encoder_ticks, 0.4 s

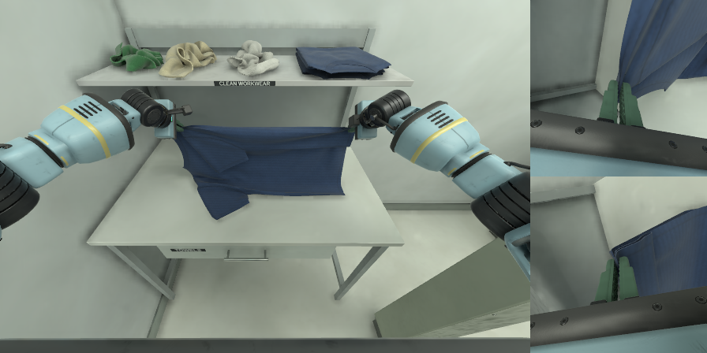R joints 92 33 -66 62 -131 56 -60, 762 -315 1071, 74 -2 -67, -67 -1 -74, 5. L joints 101 35 -84 61 59 -49 -54, 764 309 1073, 75 0 -66, -66 -1 -75, 5. Torso joints 486. Base. Head 0 43. Camera 138 0 1414, 73 0 -68, 0 -100 0
3090,2427,1301,2749,559,2688,1362,5,3193,2444,1090,2745,2722,1493,1437,5,486,0,0,2048,2047,2537

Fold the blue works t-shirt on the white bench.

3072,2449,1298,2793,549,2695,1387,3,3181,2469,1087,2794,2702,1487,1470,0,486,0,0,2048,2047,2537
